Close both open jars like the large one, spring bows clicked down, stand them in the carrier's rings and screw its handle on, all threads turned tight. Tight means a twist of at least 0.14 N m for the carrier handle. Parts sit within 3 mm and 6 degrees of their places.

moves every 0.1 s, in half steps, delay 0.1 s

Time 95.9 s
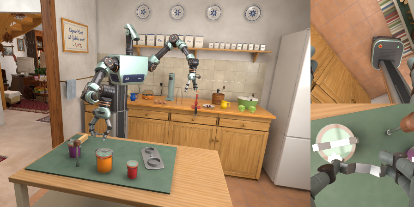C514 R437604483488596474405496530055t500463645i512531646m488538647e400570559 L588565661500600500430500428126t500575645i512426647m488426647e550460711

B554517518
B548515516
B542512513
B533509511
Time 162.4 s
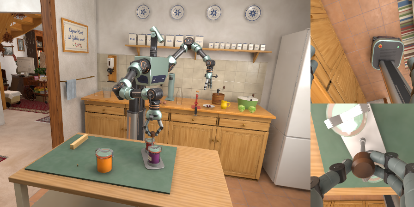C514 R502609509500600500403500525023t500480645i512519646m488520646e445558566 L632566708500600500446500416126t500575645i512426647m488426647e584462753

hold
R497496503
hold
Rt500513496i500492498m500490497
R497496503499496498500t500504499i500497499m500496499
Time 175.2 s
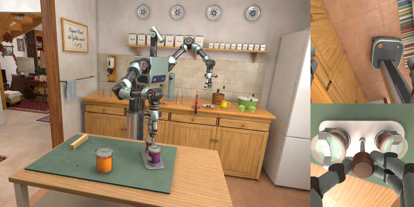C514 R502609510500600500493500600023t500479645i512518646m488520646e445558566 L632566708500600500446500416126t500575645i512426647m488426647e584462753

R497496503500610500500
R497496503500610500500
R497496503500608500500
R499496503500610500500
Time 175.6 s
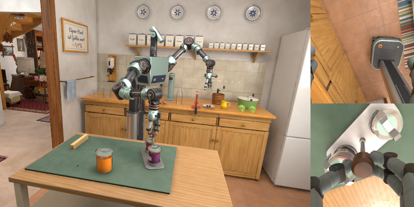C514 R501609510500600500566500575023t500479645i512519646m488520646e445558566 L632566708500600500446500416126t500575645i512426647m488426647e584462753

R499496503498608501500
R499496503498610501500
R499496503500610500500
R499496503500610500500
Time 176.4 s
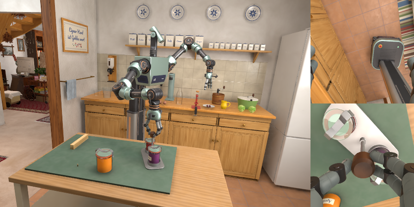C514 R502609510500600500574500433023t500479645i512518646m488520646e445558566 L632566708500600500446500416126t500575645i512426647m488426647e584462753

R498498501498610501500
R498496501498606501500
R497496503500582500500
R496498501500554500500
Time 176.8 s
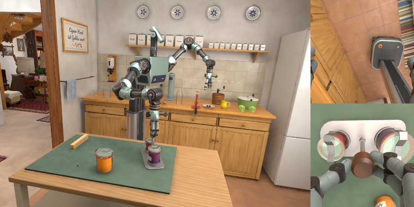C514 R502609510500600500508500400023t500479645i512518646m488519646e445559566 L632566708500600500446500416126t500575645i512426647m488426647e584462753

R496498501500542500500
R497496503500538500500
R497496503500538500500
R496498501500538500500
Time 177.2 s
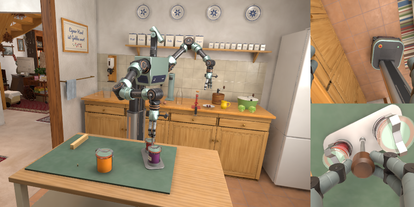C514 R502609510500600500477500403023t500479645i512518646m488519646e445559566 L632566708500600500446500416126t500575645i512426647m488426647e584462753

R496496501500538500500
R497496503500538500500
R497498503500538500500t500515494i500489496m500489496
R497498503500538500500
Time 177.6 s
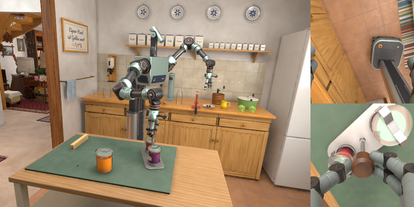C514 R502609510500600500450500413023t500479645i512518646m488519646e446559566 L632566708500600500446500416126t500575645i512426647m488426647e584462753

R497496503500538500500
R497496503500538500500
R497498503498538501500
R497496503498536501500
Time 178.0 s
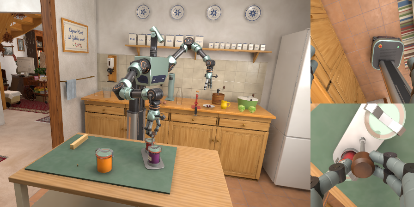C514 R502609510500600500429500430023t500479645i512518646m488519646e445559566 L632566708500600500446500416126t500575645i512426647m488426647e584462753

R497496503500530500500
R496498501500520500500
R497498503500492500500
hold
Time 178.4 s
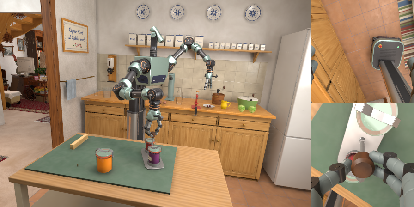C514 R502609510500600500418499443023t500479645i512518646m488519646e446559566 L632566708500600500446500416126t500575645i512426647m488426647e584462753

hold
hold
hold
R497496503500508500500t500517494i500488496m500488496
R497496503500516500500
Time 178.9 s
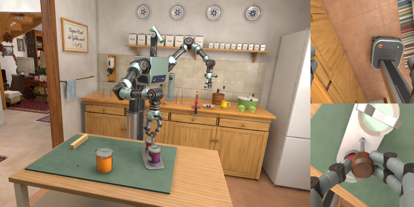C514 R502609510500600500421500439023t500479645i512518646m488519646e446559566 L632566708500600500446500416126t500575645i512426647m488426647e584462753

R497498503500514500500
hold
hold
R497496503t500513495i500491497m500491497
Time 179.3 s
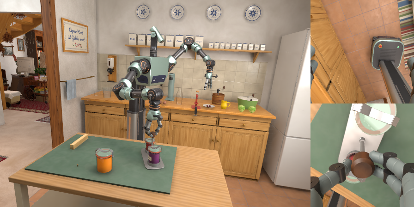C514 R502609510499600500416500445024t500478645i512518646m488520646e446559566 L632566708500600500446500416126t500575645i512426647m488426647e584462753

Rt500504499i500497499m500497499
Rt500499500i500501500m500501500
R497494503t500498500i500502500m500502500
R499490504t500497500i500504500m500503500
R499482504t500497500i500504500m500504500
R499470503t500488500i500515500m500512500
R497460505t500486500i500517500m500515500
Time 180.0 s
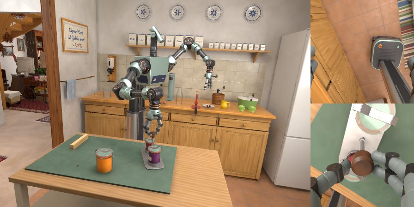C514 R502607510499600500416499445031t500474646i512522646m488523646e445557565 L632566708500600500446500416126t500575645i512426647m488426647e584462753

R496454520i500514500m500513500
R495454537
R496462539
R496472533
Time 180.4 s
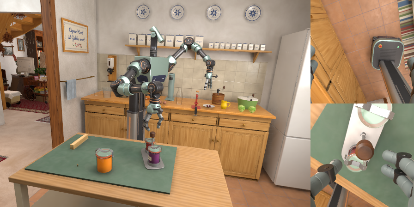C514 R501598514499600500416499445058t500462646i512537647m488537646e439550564 L632566708500600500446500416126t500575645i512426647m488426647e584462753

R496484520
hold
hold
hold
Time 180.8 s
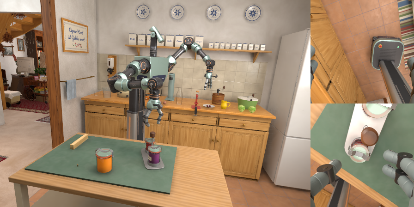C514 R501595518499600500416499445059t500461646i512538647m488537646e437547563 L632566708500600500446500416126t500575645i512426647m488426647e584462753

hold
hold
R497496503
hold
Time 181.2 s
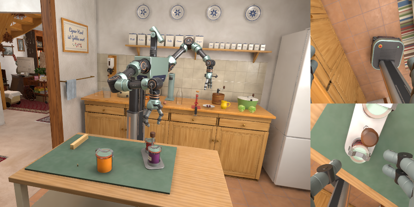C514 R501595517499600500416500445059t500461646i512538647m488537646e437547563 L632566708500600500446500416126t500575645i512426647m488426647e584462753

hold
hold
hold
hold
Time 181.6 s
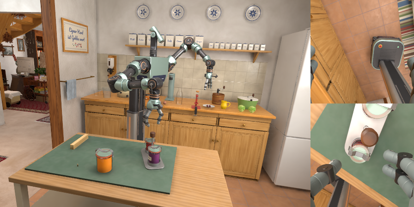C514 R501595517499600500416499445059t500461646i512538647m488537646e437547563 L632566708500600500446500416126t500575645i512426647m488426647e584462753

hold
hold
hold
hold
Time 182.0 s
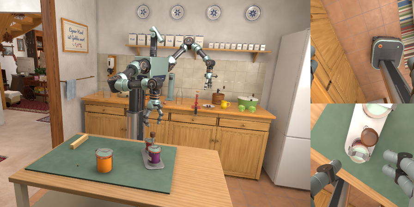C514 R501595517499600500416500445059t500461646i512538647m488537646e437547563 L632566708500600500446500416126t500575645i512426647m488426647e584462753

done
